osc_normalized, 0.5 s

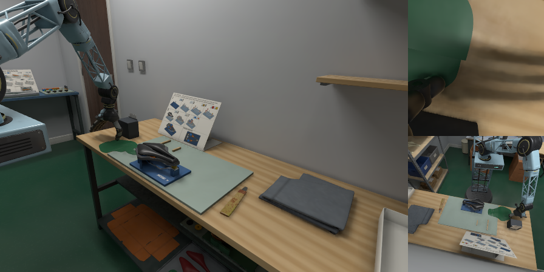R 678 412 27, -3 9 -100, -19 98 9, 152, tips 0 -54 173, 30 122 159, 0 122 159, -30 122 159. Base. Camera -36 -726 514, 79 50 -36, 55 -84 4

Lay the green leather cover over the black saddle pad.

[-0.028, 0.003, 0.210, 0.000, 0.000, 0.000, -0.97, 0.000, 0.000, 0.000, 0.000, 0.000, 0.000, 0.000, 0.000, 0.000, 0.000, 0.000, 0.000, 0.000, 0.000, 0.000]
